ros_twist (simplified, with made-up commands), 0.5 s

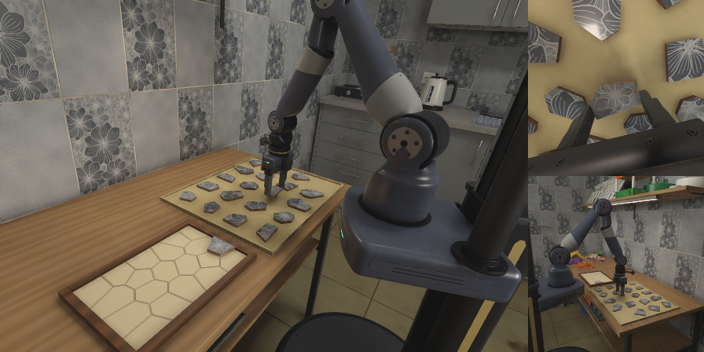R 369 -205 49, 0 0 -100, -46 -89 0, 68. Base. Camera 277 659 479, 14 -90 -41, -98 -19 8

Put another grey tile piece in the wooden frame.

twist: {linear: {x: 0.029, y: 0.218, z: 0.035}, angular: {x: 0.00, y: 0.00, z: 0.00}}
gripper: {position: 0.062}
cmd_vel: {linear: {x: 0.000, y: 0.000}, angular: {z: 0.000}}
